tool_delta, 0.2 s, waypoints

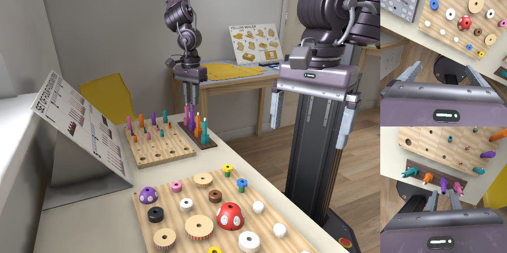R -4 290 861, 0 100 -1, -73 0 68, 27. L 206 206 417, 0 100 0, -69 0 73, 110. Camera 1133, -1 42 91, 100 3 0

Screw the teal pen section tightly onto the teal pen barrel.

R508502488500500444500 L499500500500500500500
